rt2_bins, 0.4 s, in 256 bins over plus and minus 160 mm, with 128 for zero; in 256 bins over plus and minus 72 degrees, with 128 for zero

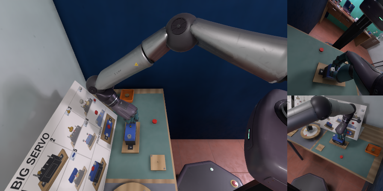R 552 125 92, 0 -1 -100, -93 -37 0, 8, tips 17 33 125, 24 59 125, 6 54 125, -10 43 56, -22 42 51. Base. Camera 257 384 616, 46 -57 -69, -79 -61 -3

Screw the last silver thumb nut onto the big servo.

0 129 128 128 128 128 78 255 127 127 128 128 128 128 128 128 128 128 128 128 128 128 128 128 128 128
